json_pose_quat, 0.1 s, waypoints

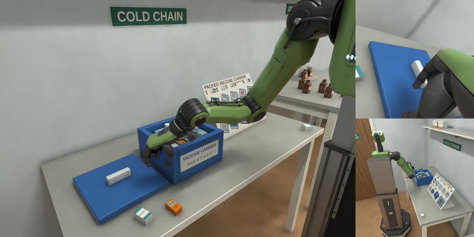R 472 -358 124, 6 -10 -99, 85 -52 10, 26, tips 15 18 124, 15 76 125, 6 43 74, -10 40 65. Base. Camera 688 227 548, -42 -82 -39, -88 47 -4
{"arm": {"position": [0.472, -0.358, 0.124], "rotation": [0.058, 0.871, 0.489, 0.000], "gripper": 0.026, "thumb": [0.015, 0.018, 0.124], "index": [0.015, 0.076, 0.125], "middle": [0.006, 0.043, 0.074], "ring": [-0.010, 0.040, 0.065]}, "base": [0.000, 0.000, 0.000]}

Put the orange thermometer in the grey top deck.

{"arm": {"position": [0.468, -0.329, 0.114], "rotation": [0.039, 0.851, 0.524, -0.022], "gripper": 0.027, "middle": [0.006, 0.044, 0.074]}}
